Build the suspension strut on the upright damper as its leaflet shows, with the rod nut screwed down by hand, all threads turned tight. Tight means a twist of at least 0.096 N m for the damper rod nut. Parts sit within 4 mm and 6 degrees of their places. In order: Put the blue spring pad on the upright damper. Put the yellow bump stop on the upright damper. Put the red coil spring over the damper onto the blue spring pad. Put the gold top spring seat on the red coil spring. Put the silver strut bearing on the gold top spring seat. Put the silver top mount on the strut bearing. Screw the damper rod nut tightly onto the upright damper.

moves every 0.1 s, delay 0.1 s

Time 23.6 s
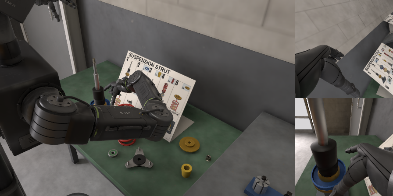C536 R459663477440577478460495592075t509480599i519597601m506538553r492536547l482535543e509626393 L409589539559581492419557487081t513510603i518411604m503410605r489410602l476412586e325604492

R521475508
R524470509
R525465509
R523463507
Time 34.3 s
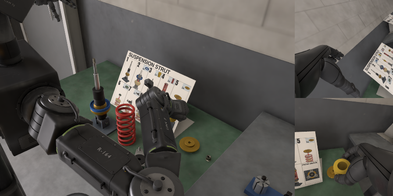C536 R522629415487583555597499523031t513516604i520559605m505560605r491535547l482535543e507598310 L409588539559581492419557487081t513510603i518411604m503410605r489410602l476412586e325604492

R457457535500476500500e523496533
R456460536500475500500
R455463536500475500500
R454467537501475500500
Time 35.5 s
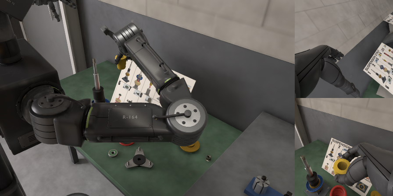C536 R476600452452584526546499589031t513516604i520559605m505560605r491535547l482535543e525593361 L409589539558581492419557487081t513510603i518411604m503410605r489410602l476412586e325603491

R454490537501476500500
R454492537501476500500
R455496536501477500500
R458500533501478500500
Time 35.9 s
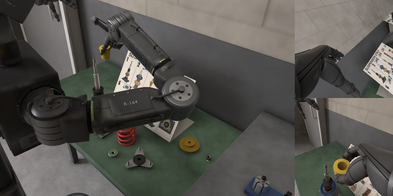C536 R460597465447584511519499598031t513516604i520559605m505560605r491535547l482535543e521592381 L409589539559581492419557487081t513510603i518411604m503410605r489410602l476412586e325603492

R465506527501482500500
R475510519501487500500
R486509511501493501500
R494505504
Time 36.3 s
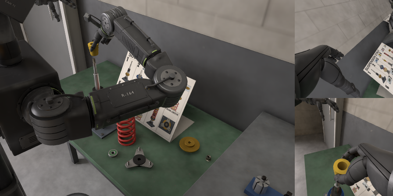C536 R450600472446584502501499600031t513516604i520559605m505560605r491535547l482535543e517594393 L409589539559581492419557487081t513510603i518411604m503410605r489410602l476412586e325603492

hold
hold
hold
hold
hold
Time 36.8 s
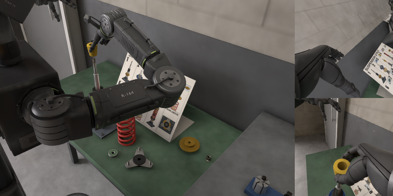C536 R450600473445583502501499600031t513516604i520559605m505560605r491535547l482535543e516594393 L409589539559581492419557487081t513510603i518411604m503410605r489410602l476412586e325603492

hold
R500499497
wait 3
R500507498
R500515499
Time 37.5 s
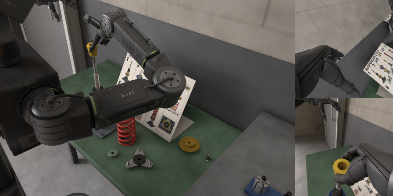C536 R450600473445583502501499600031t513516604i520559605m505560605r491535547l482535543e517595393 L409589539559581492419557487081t513510603i518411604m503410605r489410602l476412586e325603492

R500523499
R500528499
R499532498
R499534498e502517493
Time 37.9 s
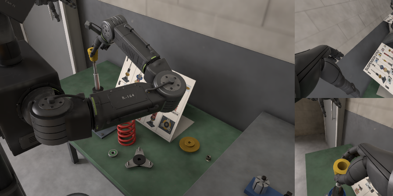C536 R450608473445583502501499600031t513516604i520559605m505560605r491535547l482535543e517600392 L409589539559581492419557487081t513510603i518411604m503410605r489410602l476412586e325603492

R499531498
R500526498
R500521498t502518496m500490496r500501499
R500519498
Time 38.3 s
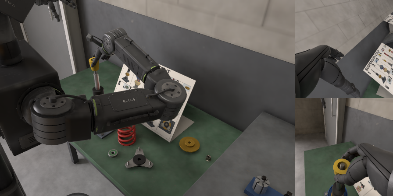C536 R450618472445583502501499600031t513516604i520559605m505560605r491535547l482535543e517605390 L409589539559581492419557487081t513510603i518411604m503410605r489410602l476412586e325603491

R500521499
R500526499
R500531499501500499500
R500535498
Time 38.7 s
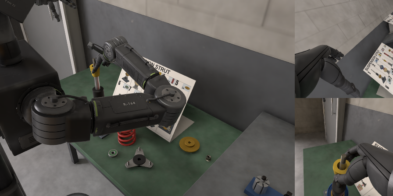C536 R450626473445583502501499600031t514516604i520559605m505560604r491536547l482535543e517610388 L409589539559581492419557487081t513510603i518411604m503410605r489410602l476412586e325603491

R500532498
R500528498500500500500
R500521499
R500517499
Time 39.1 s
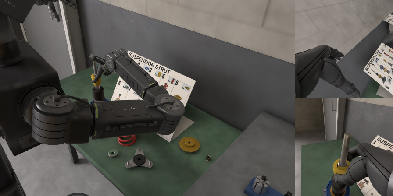C536 R450637472445584502501498600031t514516604i520559605m505559604r491536547l482535543e516616387 L409589539559581492419557487081t513510603i518411604m503410605r489410602l476412586e325603491

R499511499
hold
Rt500518496m500491497
hold
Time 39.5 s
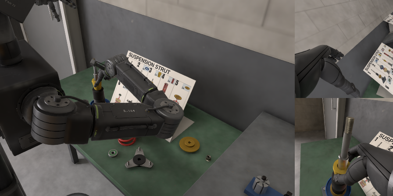C536 R450640473445584502501498600031t514516604i520559605m505559604r491536547l482535543e516617386 L409589539559581492419557487081t513510603i518411604m503410605r489410602l476412586e325603491

hold
Rt500509499i499496500m500495499
Rt501500500i500500501m499500500
Rt500499500i500501500m500501500
Rt500499500i500502500m500502500
Rt500499500i500502499m500502500
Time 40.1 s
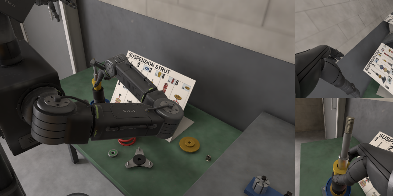C536 R450641473445584502501498600035t514513605i520560605m505561605r491536547l482535543e516618386 L409589539559581492419557487081t513510603i518411604m503410605r489410602l476412586e325603491

R500499498t500498500i500503500m500503500
Rt499492500i500509500m500509500r500500502l500500502
Rt499489500i500513500m500513500r500499503l500499503
Rt499492500i500512500r500498506l500498505
